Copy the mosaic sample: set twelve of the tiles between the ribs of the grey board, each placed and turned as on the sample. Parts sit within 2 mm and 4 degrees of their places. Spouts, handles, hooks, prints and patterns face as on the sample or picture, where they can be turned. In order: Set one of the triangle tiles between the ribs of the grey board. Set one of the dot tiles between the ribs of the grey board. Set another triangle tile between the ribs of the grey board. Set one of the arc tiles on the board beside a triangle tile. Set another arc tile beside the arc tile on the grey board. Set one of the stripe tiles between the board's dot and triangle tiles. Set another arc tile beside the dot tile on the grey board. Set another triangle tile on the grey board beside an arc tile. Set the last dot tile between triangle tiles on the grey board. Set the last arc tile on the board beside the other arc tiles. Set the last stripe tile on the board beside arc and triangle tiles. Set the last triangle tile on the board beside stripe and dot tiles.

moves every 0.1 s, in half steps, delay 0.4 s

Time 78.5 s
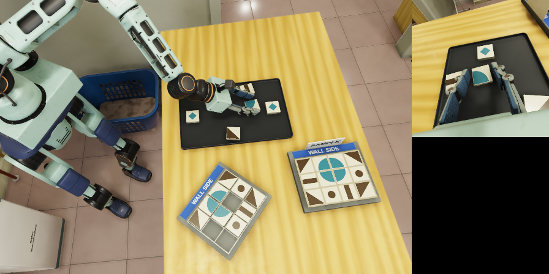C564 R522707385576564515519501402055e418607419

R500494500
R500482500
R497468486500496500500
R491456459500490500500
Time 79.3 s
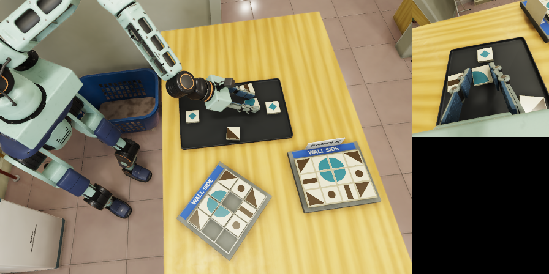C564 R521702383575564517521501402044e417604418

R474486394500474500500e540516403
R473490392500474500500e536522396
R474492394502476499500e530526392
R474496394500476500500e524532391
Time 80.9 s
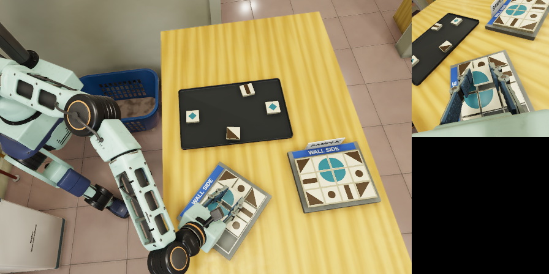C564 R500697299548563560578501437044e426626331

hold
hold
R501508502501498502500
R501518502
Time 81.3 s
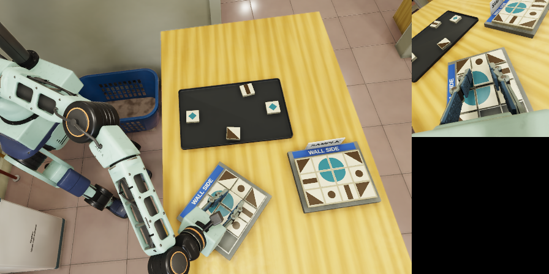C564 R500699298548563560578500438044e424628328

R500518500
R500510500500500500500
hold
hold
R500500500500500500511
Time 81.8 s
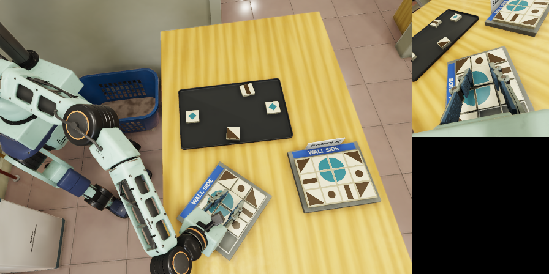C564 R500701298547564561579501438044e424630327

hold
hold
hold
hold
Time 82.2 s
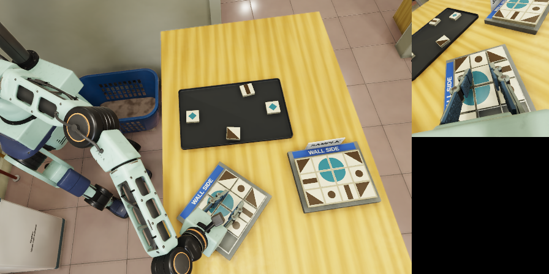C564 R500702298547564561579501438044e424631327

hold
R501490506
R502478517500502500500
R508470544500508500500
R513470570502514499500
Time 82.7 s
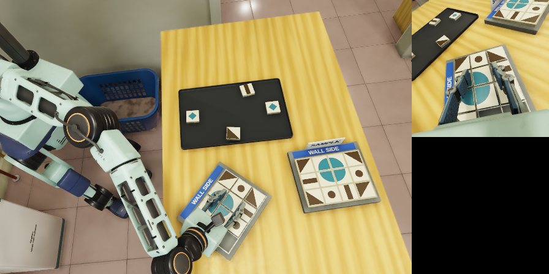C564 R500702298547564561579501438055e424631327

R517474593502518499500
R518482604502520499500e526436623
R518488608502520499500e516446621
R517492609502520499500e505450613
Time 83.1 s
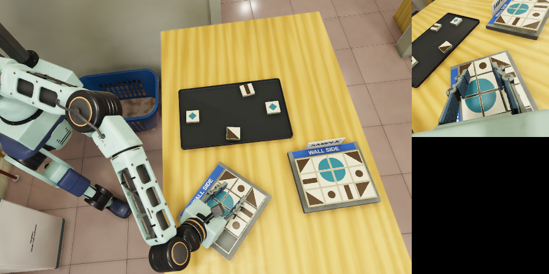C564 R501698305550563559576501435055e427625333

R517496609502518499500e494456610
R518496608501518497500e487458605
R518502608501520497500e481462602
R518504607502520499500e475468596
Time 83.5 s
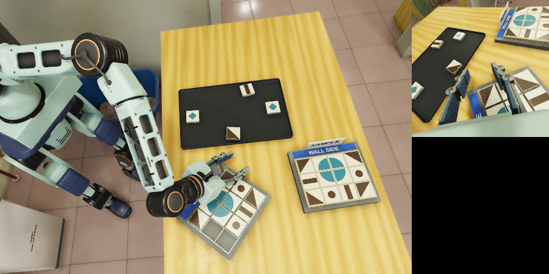C564 R505694325559561553566501425055e432611359

R518504608502520499500e470474594
R520506608501520497500e466478592
R519510610501520497500e462482589
R518512608501520497500e459488584
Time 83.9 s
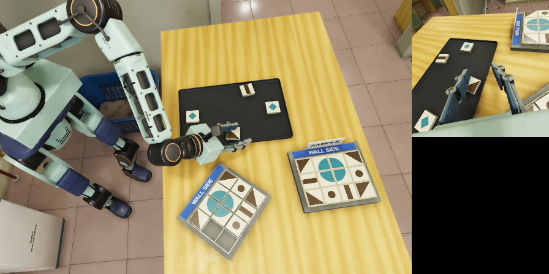C564 R509694352568559542552500415055e430601382

R517514605501520497500e459498579
R517518605501520497500e458508578
R517524593501518497500e463520570
R515530581501516497500e469528560
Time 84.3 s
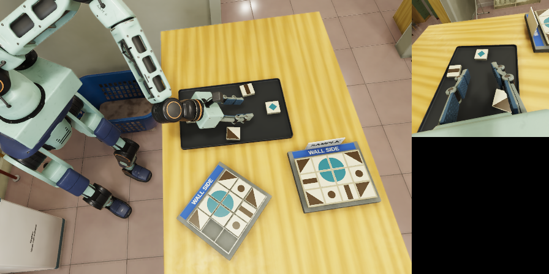C564 R513695376575558532539501408055e423596403

R508528552501510497500e483526539
R503522526499504498500
R502514508
hold
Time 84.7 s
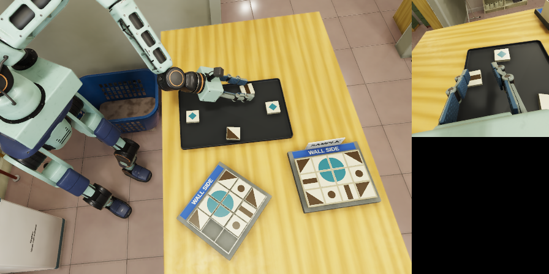C564 R517699395579556522527501404055e414598420

R500502500
hold
hold
hold
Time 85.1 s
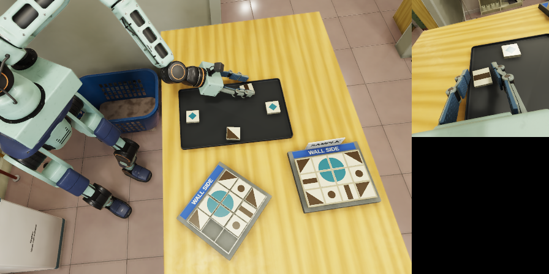C564 R518704403581556518522500402055e412602425

R501506502
R501514502
R501514502
R500506500
R500502500
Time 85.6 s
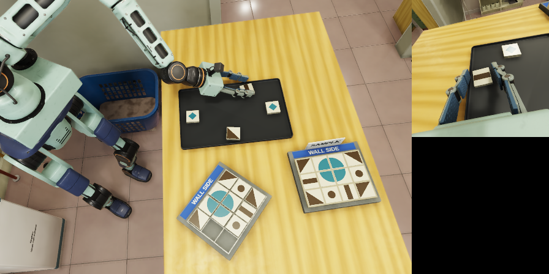C564 R518705403581556518522500402055e412603425

hold
hold
R500502500500500500481
hold
hold
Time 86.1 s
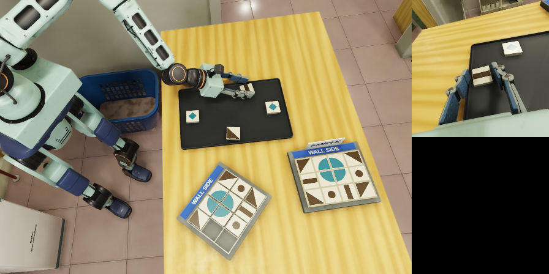C564 R518707403581556518522500402055e413605426

hold
hold
hold
R500496500
R500486500500502500490
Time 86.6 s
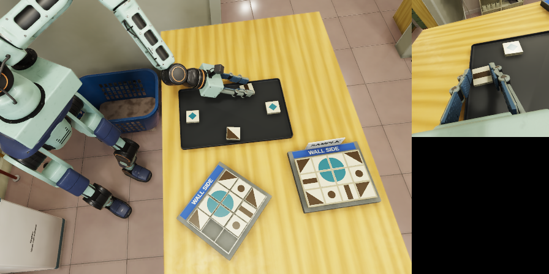C564 R518707403581555519522501402045e413605426

R498470488500504500500
R491460466500508500500
R482460439500512500500
R475466413500516500500e497472486
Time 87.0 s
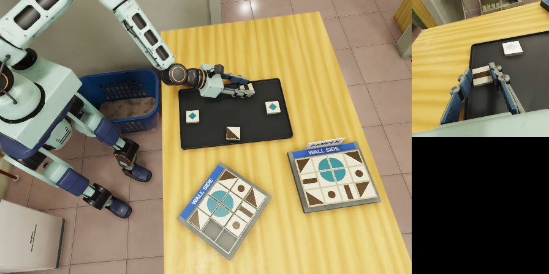C564 R518707403581556518522500402044e412604426

R472474399500520500500e500478484
R471480393500522500500e506482481
R472484395500522500500e509486479
R472486395500522500500e513490477
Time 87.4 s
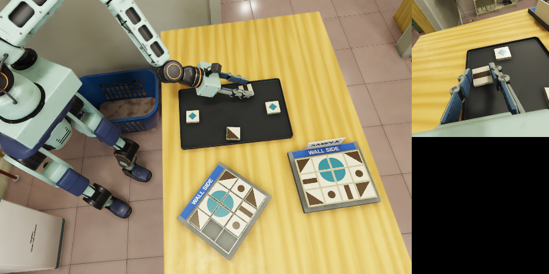C564 R516699396582556513516500401044e411597424

R470490391500524500500
R470492391500524500500
R470494391500524500500
R471496393500522500500e519502472
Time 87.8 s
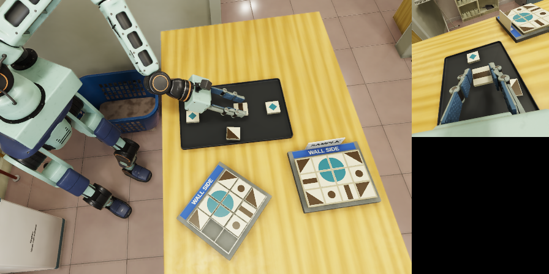C564 R509694373583556501501501400044e412593419

R469498394498522501500
R470498396498522501500
R470498391500524500500
R471502393500524500500e524510460
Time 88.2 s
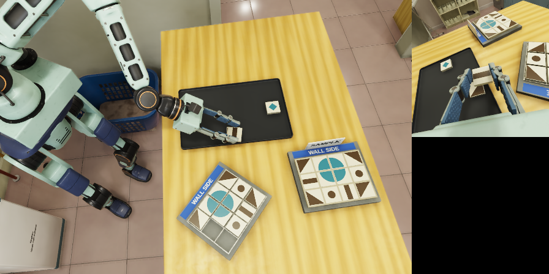C564 R503693352582556488485501401044e416591412

R471504393500524500500e524516460
R470504396500522500500e523516455
R470506391498522501500e523518451
R472510395498522501500e522520449
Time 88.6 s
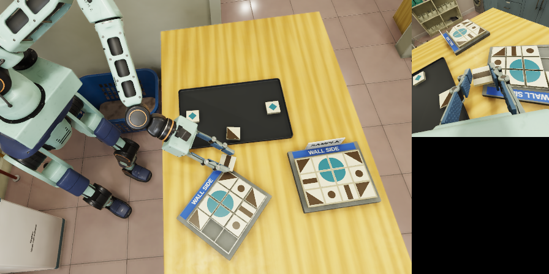C564 R496692325578556473467501406044e420592404

R472516404500522500500e521524452
R475520418500518500500e520534462
R483520441500512500500e517542481
R492518468500508500500e512540500
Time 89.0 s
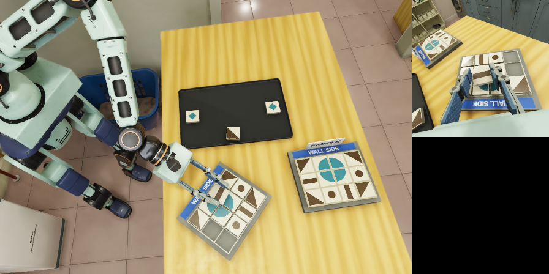C564 R490693305573556461453501412044e426596394

R498512488e508532510
R498506496
hold
hold
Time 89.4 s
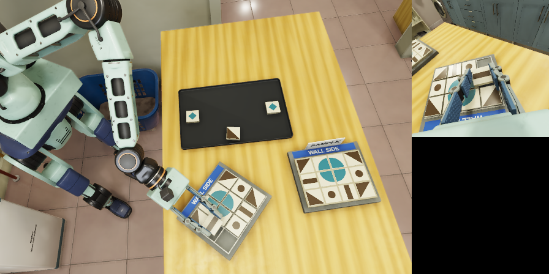C564 R484697284567556451440501420044e430602385

R500500500
hold
hold
R500512500e505542522
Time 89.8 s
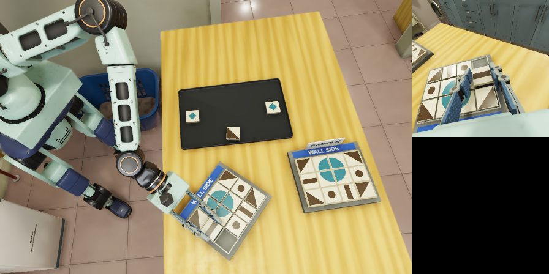C564 R484699282566556450439501421044e431607386

R501522502497500499500e507576542
R504518503e504566532
R501508502e501538518
Re499516507
R500502500
hold
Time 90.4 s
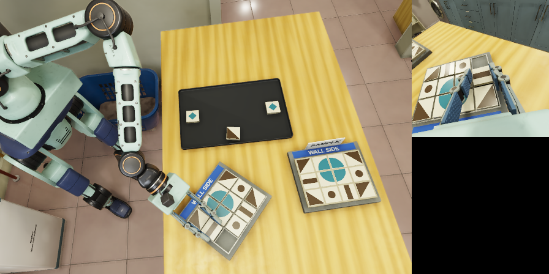C564 R484702282566556449439500421044e432615390

hold
R500500500500500500511
hold
hold
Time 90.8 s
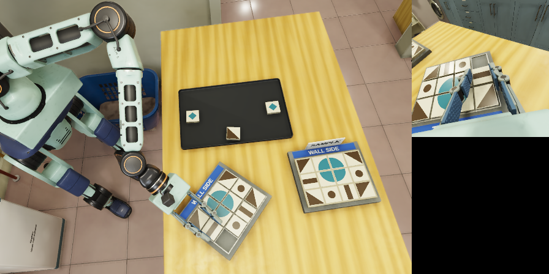C564 R484703282566555449439500421044e432620393

hold
hold
hold
R501488506501502502500
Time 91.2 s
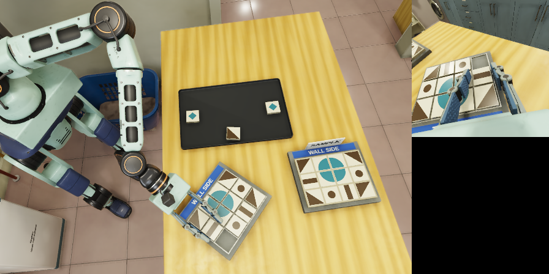C564 R484703282566555449439500421055e432620393

R505474518501506502500
R513466548504516503500e476448552
R521468575506526506500e461446583
R527474595507534508500e452448588
R528482601508538507500e453434560
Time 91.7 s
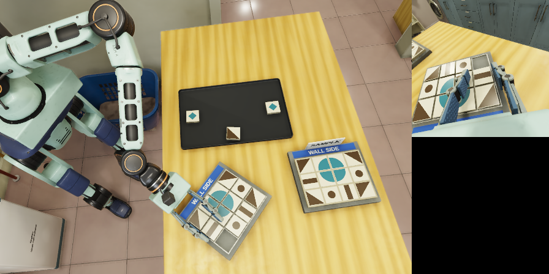C564 R484701283565556449438500422055e432618393

R528490601508538507500
R530492600508538507500e475404468
R530496600508538507500e491424446
R530498600509538504500e503452439
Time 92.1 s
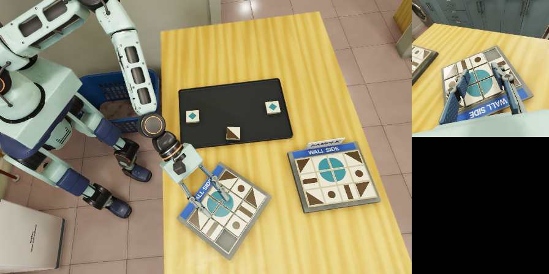C564 R488696297554560441426501433055e424607408

R526504602511538503500e516482441
R526508597511536503500e526510447
R527516599513536502500e534536454
R526522597513536502500e540560460
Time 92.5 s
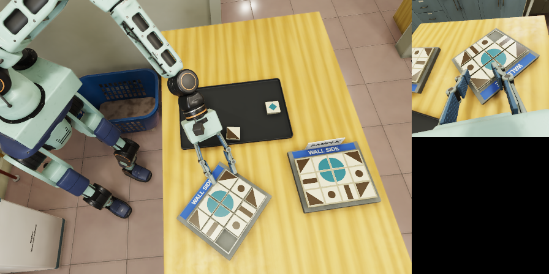C564 R495694322530567432408500460055e419590405

R523530592511536503500e541582466
R519536581510532501500e537592480
R512538555507522501500e523576487
R505532525504510500500e513548495
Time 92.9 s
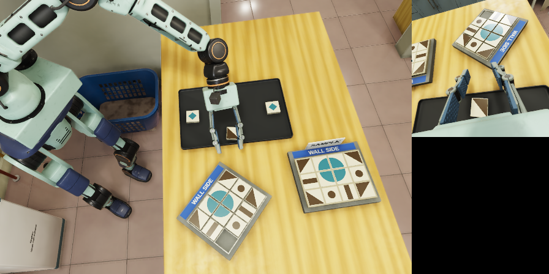C564 R502695345510573432401501487055e423591394

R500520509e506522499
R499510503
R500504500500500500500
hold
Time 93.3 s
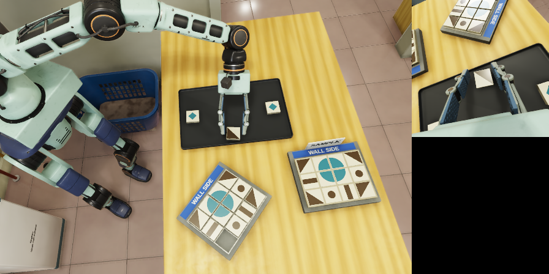C564 R505701359496576436400500507055e431609390

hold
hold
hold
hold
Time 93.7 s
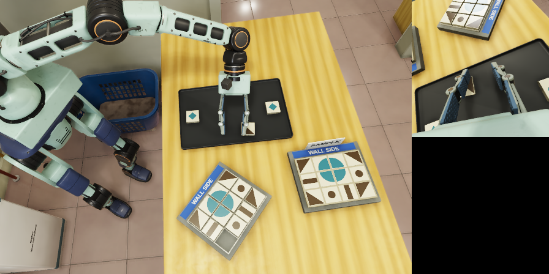C564 R506704361495577436400500508055e432612389

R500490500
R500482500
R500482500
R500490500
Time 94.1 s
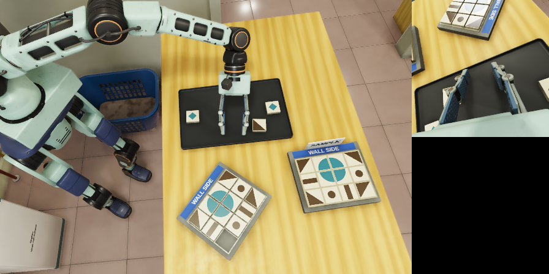C564 R506704360495577436400500508055e432612389

hold
hold
hold
B503502500
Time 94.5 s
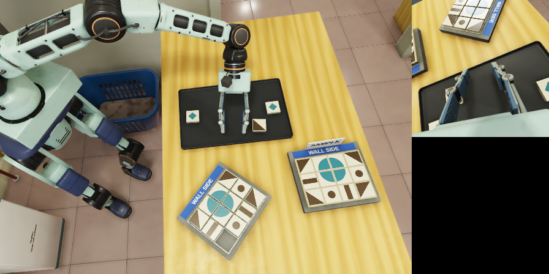C564 R506701360495577436400501508055e431610389

B510509500
B519518500
B526524500
B528525501
B524521501
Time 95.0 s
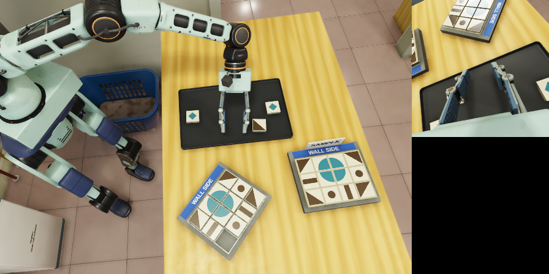C564 R506700361495577436400501508055e432610389

B515514500
hold
hold
hold
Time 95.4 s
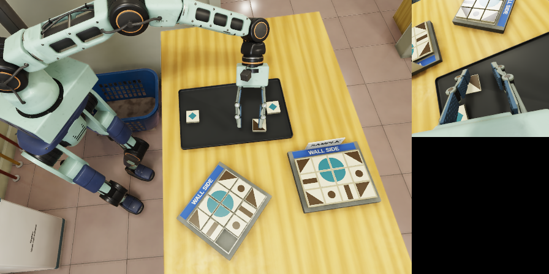C564 R519700364495577436400500508055e445610393

hold
hold
hold
R511502503
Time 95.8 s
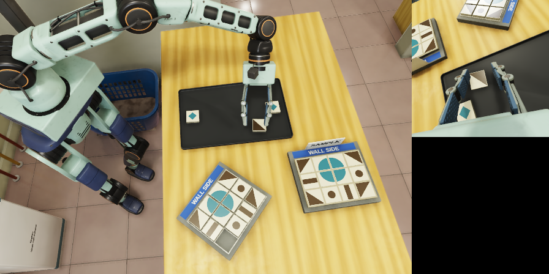C564 R524700366495577436400500508055e450610395

R520506507
R518514508
R513518507
R506512503
